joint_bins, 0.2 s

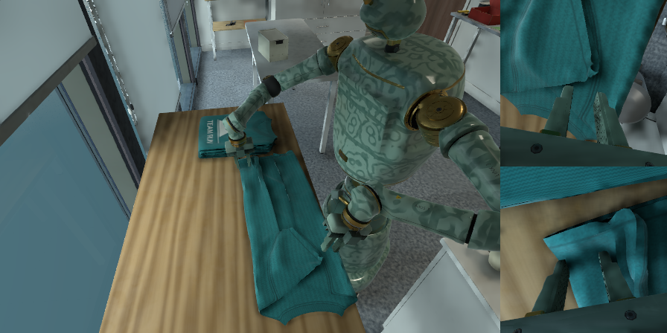R joints 62 32 -68 84 102 -112 3, 497 -184 817, -10 2 -99, -98 17 10, 37. L joints 61 83 -77 137 76 -77 -17, 375 323 895, 33 -5 -94, -93 16 -33, 26. Torso joints 319. Base. Camera 690 684 1617, -18 -71 -68, -96 28 -4

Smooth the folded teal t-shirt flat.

128 129 127 130 128 128 130 96 128 128 128 128 128 128 128 60 128 128 128 128
